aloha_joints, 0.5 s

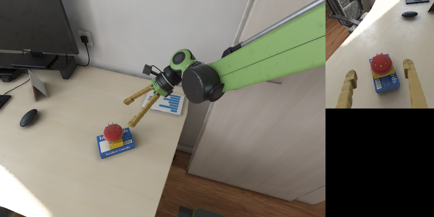R joints -46 16 138 47 80 97, 324 548 931, -41 62 -67, 83 55 1, 96. Torso joints 141. Camera -33 339 1373, 68 16 -72, 29 -96 5
[-0.795, 0.274, 2.408, 0.821, 1.403, 1.698, 1.00, 0.141]

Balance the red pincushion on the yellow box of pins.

done
